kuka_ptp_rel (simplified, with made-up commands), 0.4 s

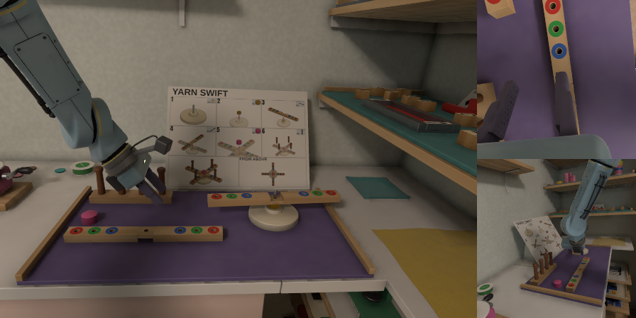R joints 1 27 -12 122 133 -43 138, 476 -191 105, 2 -60 -80, -100 -3 0, 44. Torso joints 520. Camera -78 -294 418, 92 -9 -38, -8 -100 5

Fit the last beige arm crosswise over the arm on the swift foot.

PTP_REL {A1 -8.22, A2 0.71, A3 0.04, A4 4.69, A5 0.81, A6 -1.56, A7 10.05}
